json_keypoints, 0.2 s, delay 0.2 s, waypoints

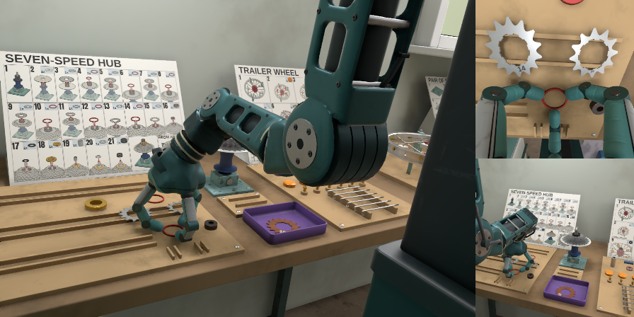R 388 43 -2, 0 0 -100, -49 -87 0, 37, tips 0 -27 136, 23 13 136, -23 13 136. Base. Camera -198 317 367, 79 -53 -32, -52 -84 11
{"arm": {"points": [387.8, 42.8, 117.6, 401.9, 67.9, -2.4, 374.0, 17.8, -2.5], "thumb": [0.0, -27.1, 136.1], "index": [23.3, 13.4, 136.0], "middle": [-23.3, 13.5, 136.0]}, "base": [0.0, 0.0, 0.000]}

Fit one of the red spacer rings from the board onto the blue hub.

{"arm": {"points": [388.0, 42.4, 121.6, 398.0, 60.4, 1.6, 377.9, 25.2, 1.5], "thumb": [0.0, -24.9, 134.6], "index": [18.5, 11.0, 133.5], "middle": [-18.6, 11.1, 133.5]}, "base": [0.3, 0.0, 0.000]}
